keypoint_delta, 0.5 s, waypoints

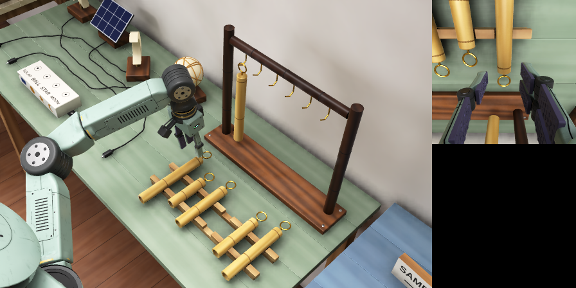R -61 1034 954, 10 99 9, -67 0 74, 45. Camera 1141, 0 73 68, 100 0 0

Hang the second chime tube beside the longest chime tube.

R506561505475502478475502478
